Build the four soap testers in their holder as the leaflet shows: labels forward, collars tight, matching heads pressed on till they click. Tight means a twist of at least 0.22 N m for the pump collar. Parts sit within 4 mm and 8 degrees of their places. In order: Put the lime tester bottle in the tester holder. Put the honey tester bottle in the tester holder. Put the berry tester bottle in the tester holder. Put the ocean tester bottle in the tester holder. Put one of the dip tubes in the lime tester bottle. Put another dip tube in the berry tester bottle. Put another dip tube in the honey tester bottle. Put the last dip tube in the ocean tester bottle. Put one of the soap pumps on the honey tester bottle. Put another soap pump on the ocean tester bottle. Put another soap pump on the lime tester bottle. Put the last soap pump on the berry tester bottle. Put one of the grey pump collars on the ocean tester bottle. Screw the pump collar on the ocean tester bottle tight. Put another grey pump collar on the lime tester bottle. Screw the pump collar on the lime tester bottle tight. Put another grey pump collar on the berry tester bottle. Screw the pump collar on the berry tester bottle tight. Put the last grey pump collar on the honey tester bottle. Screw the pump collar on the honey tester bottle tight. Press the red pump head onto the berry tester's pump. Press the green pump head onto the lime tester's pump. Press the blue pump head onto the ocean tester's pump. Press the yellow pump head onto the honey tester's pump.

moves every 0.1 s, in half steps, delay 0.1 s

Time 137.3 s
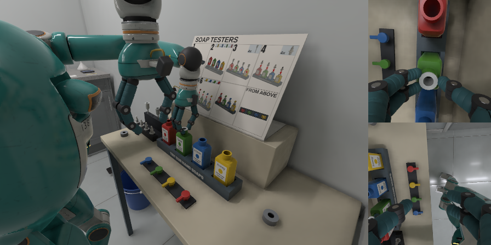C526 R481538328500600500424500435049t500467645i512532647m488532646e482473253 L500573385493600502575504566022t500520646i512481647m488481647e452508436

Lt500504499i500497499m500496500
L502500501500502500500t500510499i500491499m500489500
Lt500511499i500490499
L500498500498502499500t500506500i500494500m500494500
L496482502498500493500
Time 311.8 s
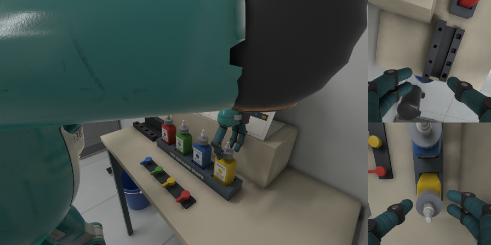C526 R530571349500600500575500566048t500467645i512532646m488532647e511500277 L461552450500600500441500419050t500534645i512467646m488467647e388494464

Rt500504500i500495500m500495500
Rt500504500i500495500m500495500
Rt500504500i500495500m500495500
Rt500504500i500495500m500495500
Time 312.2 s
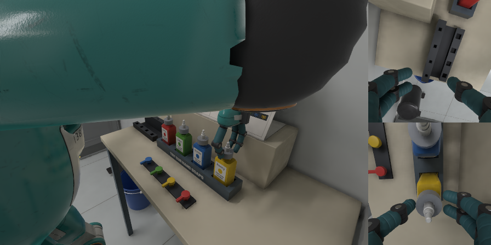C526 R530571349500600500575500566037t500472645i512526646m488526647e511500277 L461552450500600500441500419050t500534645i512467646m488467647e388494464

Rt500504500i500495500m500495500
Rt500504500i500495500m500495500
Rt500501500i500499500m500499500
Rt500510497i500493498m500493498
Rt500519493i500487495m500486495
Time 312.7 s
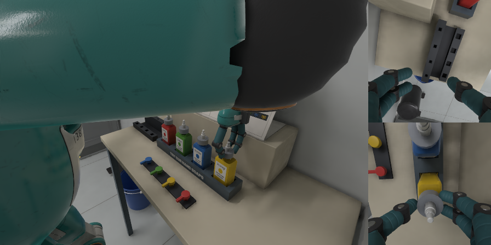C526 R530570349500600500575500566030t500475646i512522647m488522647e511500277 L461552450500600500441500419050t500534645i512467646m488467647e388494464

R500500500500508500500t500526489i500481493m500481493
R500500500500548500500t500524490m500481493
R500500500500592500500t500524490i500480493m500480493
R500500500498612499500
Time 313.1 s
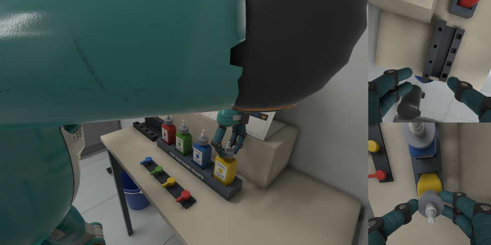C526 R530571349500600500584500554027t500477645i512521646m488521646e511500277 L461552450500600500441500419050t500534645i512467646m488467647e388494464

R499500502498614499500
R500500503500614500500i500481493e499490504
R500500503500614500500
R500500500500614500500
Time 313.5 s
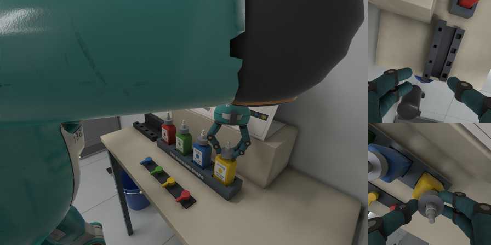C526 R530571349500600500596500471027t500477645i512520646m488521646e511499278 L461552450500600500441500419050t500534645i512467646m488467647e388494464

R500500500501614498500
R502500501500614497500
R502500501498616499500e498488506
R500500500500616500500
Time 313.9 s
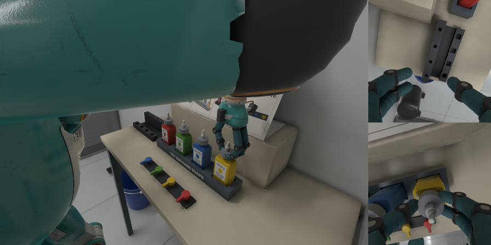C526 R530571349500600500541500409027t500477645i512520646m488521646e511498279 L461552450500600500441500419050t500534645i512467646m488467647e388494464

R500500500501614498500
R502500501501614498500
R502500501500614500500e499488504
R500500500500614500500
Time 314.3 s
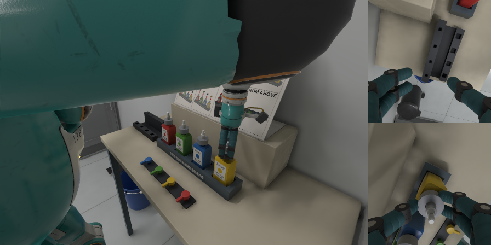C526 R530571349500600500456500410027t500477645i512520646m488521646e511496279 L461552450500600500441500419050t500534645i512467646m488467647e388494464

R501500498500614497500
R501500498500616497500
R501500498500610500500
R501500498500582500500
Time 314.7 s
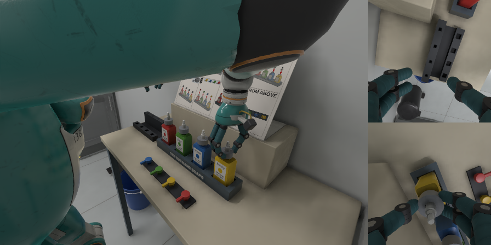C526 R530571349500600500406500465027t500477645i512520646m488521646e510494280 L461552450500600500441500419050t500534645i512467646m488467647e388494464

R503500500500552500500
R500500500501540498500e497490503
R500500500500538497500
R500500500498536499500
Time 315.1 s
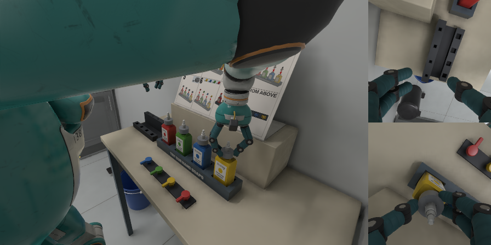C526 R531571349499600500402499520027t500477645i512520646m488521646e510492280 L461552450500600500441500419050t500534645i512467646m488467647e388494464

R500502500500536500500
R501502498500536500500
R501500498500536500500
R501500498498538499500
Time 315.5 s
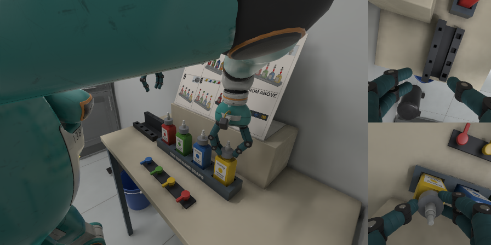C526 R530571349500600500413500549026t500477645i512519646m488521646e510492280 L461552450500600500441500419050t500534645i512467646m488467647e388494464

R500500500498536499500
R502500501500528500500i500485494m500479492
R502500501501518498500
R503500500501514498500
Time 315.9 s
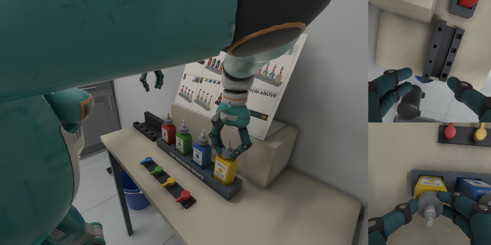C526 R530571349499600500427500569025t500478645i512518646m488521646e510491281 L461552450500600500441500419050t500534645i512467646m488467647e388494464

R503500500500514500500
R500500500500496500500
hold
hold
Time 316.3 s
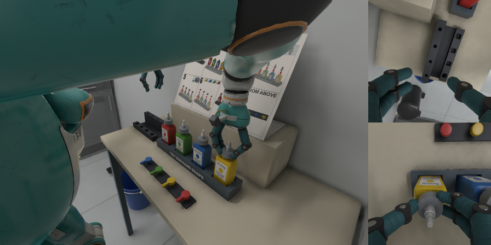C526 R530571349500600500430500571025t500478645i512517645m488521646e510491280 L461552450500600500441500419050t500534645i512467646m488467647e388494464

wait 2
Rt500512496i500493498m500489497
R500500500500502500500t500501500i500499500m500499500
Rt500498500i500501500m500501500
R500500500500504500500t500497500i500503500m500503500
Rt500497500i500504500m500504500
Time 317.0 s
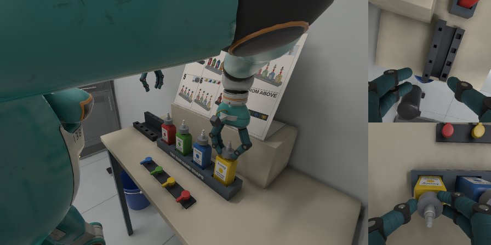C526 R530571349500600501429499571029t500475645i512518646m488523647e510491280 L461552450500600500441500419050t500534645i512467646m488467647e388494464

R502498501t500497500i500504500m500504500
R502478501t500498500
R497458500497498500500t500499500i500504500
R485460495
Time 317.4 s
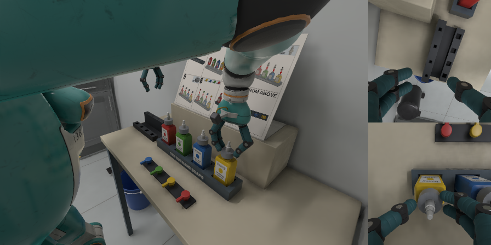C526 R531568349500600500430500571036t500472645i512522646m488527647e510490280 L462552450500600500441500419050t500534645i512467646m488467647e388494464

R471478488500502500500t500499500i500504501
R450512478500504500500
R431548469500506500500i500503501
R422572464
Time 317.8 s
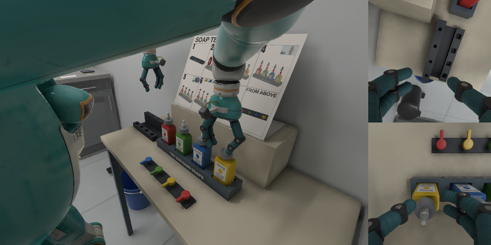C526 R522567345500600499431501572038t500472645i512526647m488527647e508487276 L461552450500600500441500419050t500534645i512467646m488467647e388494464

R421580463502504501500
R425584467502504501500e505524491
R434582472500504500500
R455568482499504502500
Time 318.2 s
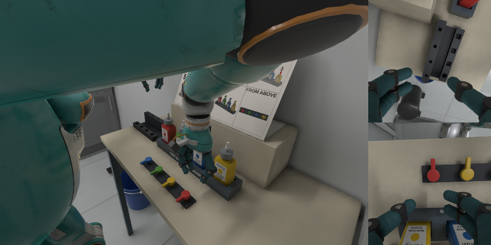C526 R507582339500600500433500574039t500471645i512528647m488527647e509491271 L461552450500600500441500419050t500534645i512467646m488467647e388494464

R477550490
R491528495500502500500
hold
hold
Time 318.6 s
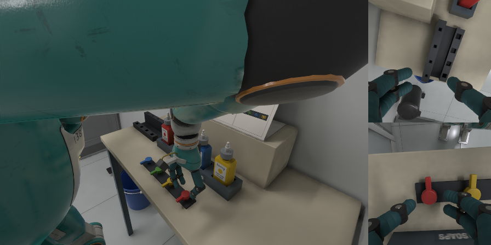C526 R501594336500600500435500576039t500471645i512528647m488527647e510497273 L462552450500600500441500419050t500534645i512467646m488467647e388494464

R500504494i500499500m500499500
R499508492t500503499i500496499m500497499
R498512493t500500501i500499500m500499500
R498514499t500503499i500497499m500497499
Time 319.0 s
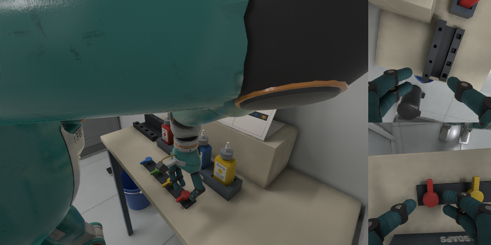C526 R501595335500600500435500576037t500472645i512526646m488526646e510497272 L461552450500600500441500419050t500534645i512467646m488467647e388494464

R500518500t500500501i500501500m500501500
R500520500
R500514500
R500504500
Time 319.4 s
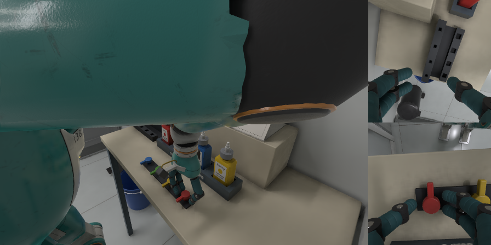C526 R500598335500600499435500576036t500473645i512526646m488526646e511500273 L461552450500600500441500419050t500534645i512467646m488467647e388495464

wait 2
Rt500506499i500496500m500496500
Rt500506499
Rt500505500i500496500m500496500
Rt500504500i500496500m500496500
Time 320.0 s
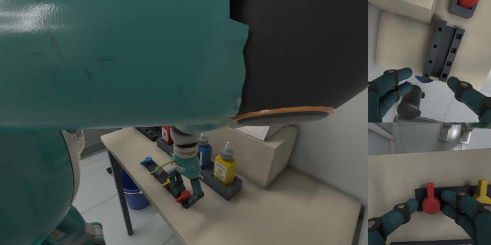C526 R500599335500600500435500576031t500476645i512524646m488524646e511500273 L461552450500600500441500419050t500534645i512467646m488467647e388494464

Rt500504500i500496500m500496500
Rt500505500i500496500m500496500
Rt500504500i500496500m500496500
Rt500504500i500496500m500496500
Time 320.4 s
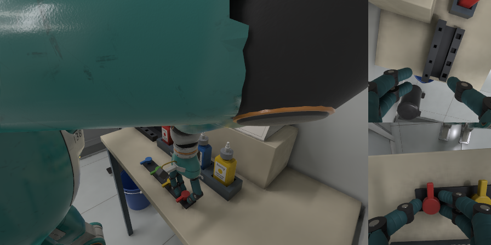C526 R500599335500600500435500576022t500481645i512520646m488520646e511500273 L461552450500600500441500419050t500534645i512467646m488467647e388494464

R500488500t500499500i500496500m500501500
R499464502502500501500i500496500
R496440520i500495500
R489424549t500506498i500499499m500496499e494458532
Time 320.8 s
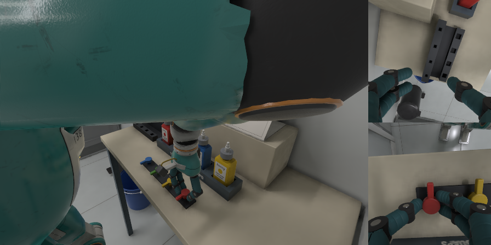C526 R500595335500600500435500576020t500481646i512516647m488520647e510498272 L462552450500600500441500419050t500534645i512467646m488467647e388495464

R481424576t500510497i500497499m500493499e496458563
R475430595t500509498i500499499m500494499
R472440603i500496499
R473440607t500507498i500495498m500493498
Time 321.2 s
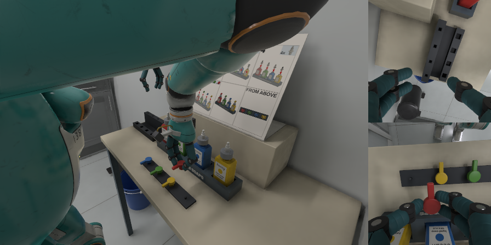C526 R496579350500600500435500576017t500484645i512516647m488519647e510490283 L461553450500600500441500419050t500534645i512467646m488467647e388495464

R473442607t500508497i500493497m500492497
R473444607
R473444607t500509496m500491497
R471444607i500494498
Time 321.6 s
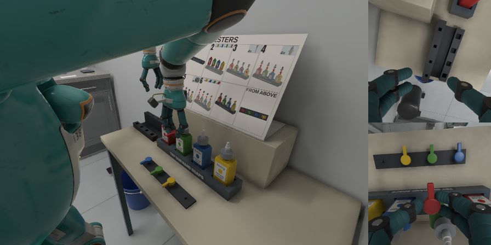C526 R491566373499600500435500576016t500484645i512515646m488519646e506486303 L461552450500600500441500419050t500534645i512467646m488467647e388494464

R472448605
R473456604501498498500
R478476587t500510496i500493498m500491497
R484500558m500490497
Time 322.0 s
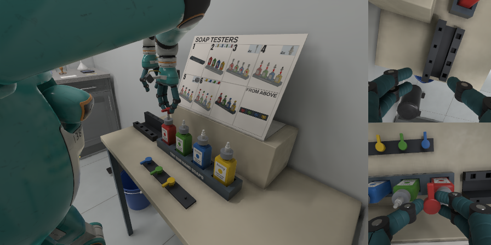C526 R485556394499600500435500576016t500484645i512515646m488519646e496485324 L461552450500600500441500419050t500534645i512467646m488467647e388494464

R492514530t500512496i500492498m500489497
Ri500492497
R502502501
Rt500512495
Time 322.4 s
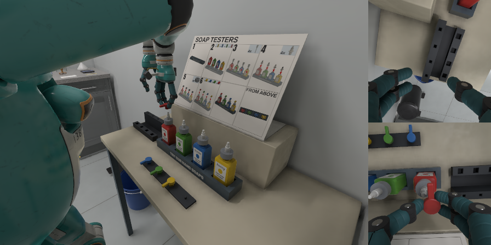C526 R482556405499600500434500575016t500484645i512515646m488519647e492487332 L461552450500600500441500419050t500534645i512467646m488467647e388494464

Ri500492497m500488496
R503502497t500518492i500487495m500483494
R504502493t500523489i500483493m500480492
R504502490t500523488m500479491
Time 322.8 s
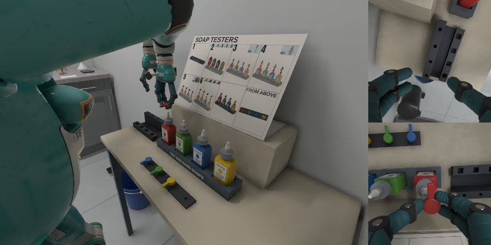C526 R482556405500600500434500575015t500484645i512515646m488519647e492487331 L461552450500600500441500419050t500534645i512467646m488467647e388494464

R504502490t500524488i500483493
R504502490m500479491
R504502490
R502506491
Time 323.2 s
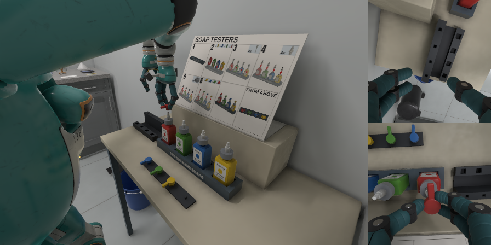C526 R483556402500600500434500575014t500485645i512514646m488518647e493487329 L461552450500600500441500419050t500534645i512467646m488467647e388494464

R501508496
R500510500
R499510502
R499510502
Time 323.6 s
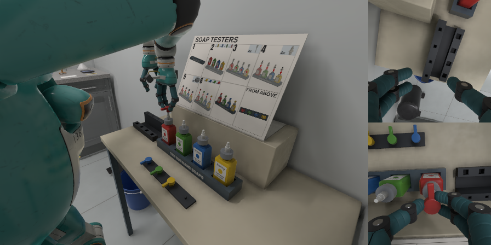C526 R483558401500600500434500575014t500485645i512514646m488518647e494487328 L461552450500600500441500419050t500534645i512467646m488467647e388494464

R500510500
R500514500
R500514500
R501516498
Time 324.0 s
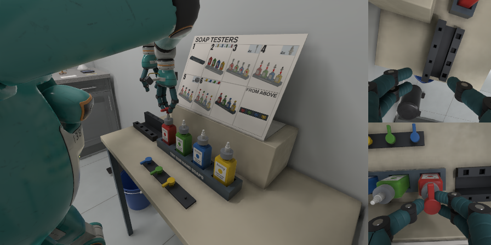C526 R483559402500600500434499575014t500485645i512514646m488518646e494488329 L461552450500600500441500419050t500534645i512467646m488467647e388494464

R501518498
R501518498
hold
R501508498
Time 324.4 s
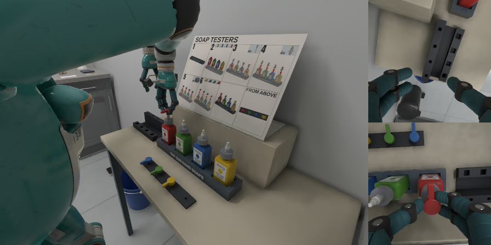C526 R483561402500600501434499575014t500485645i512514646m488518646e494489329 L461552450500600500441500419050t500534645i512467646m488467647e388494464

R501502498
R502498501
hold
hold
hold
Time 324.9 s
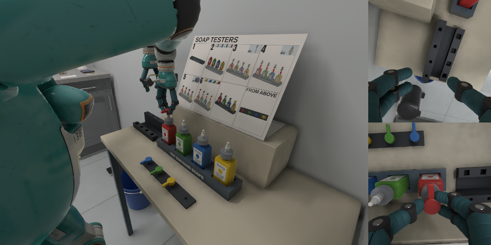C526 R483561402500600500434500575014t500485645i512514646m488518646e494489329 L462552450500600500441500419050t500534645i512467646m488467647e388494464

hold
R501500498500502500500t500519491i500486494m500482493
Rt500507497i500495498m500493498
R500500500500502500500t500499500i500501500m500501500
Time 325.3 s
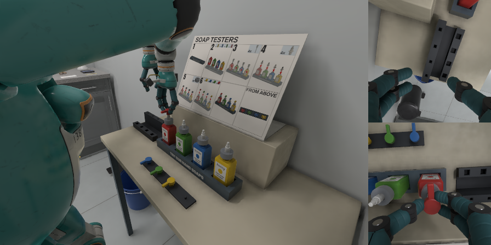C526 R483561402500600500435500576014t500485645i512514646m488518646e494489329 L461552450500600500441500419050t500534645i512467646m488467647e388494464

Rt500498500i500502500m500502500
R500500500500502500500t500497500i500503500m500503500
R500498500500500500500t500497500i500504500m500504500
R500484500500488500500t500490500i500511500m500509500
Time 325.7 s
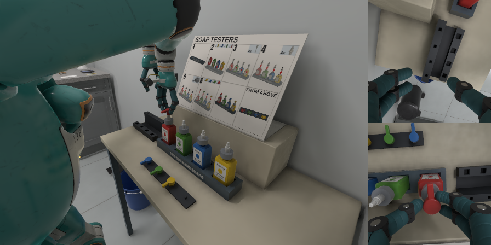C526 R483560402500600500436500577020t500482645i512517646m488521647e494488329 L461552450500600500441500419050t500534645i512467646m488467647e388494464

R498470499500474500500m500507500
R500466494500458500500i500507500m500503500
R498472490500444500500
R498480487500444500500
